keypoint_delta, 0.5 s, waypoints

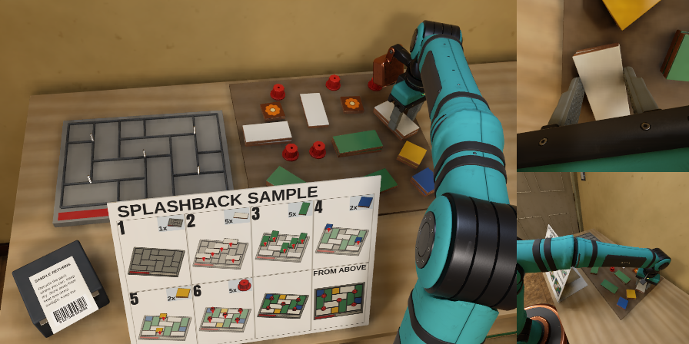R 396 847 789, 0 100 0, -83 0 -56, 49. Base. Camera 884, 5 81 59, 100 -6 0

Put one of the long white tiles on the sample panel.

R500457500492499495508499506 B500500500
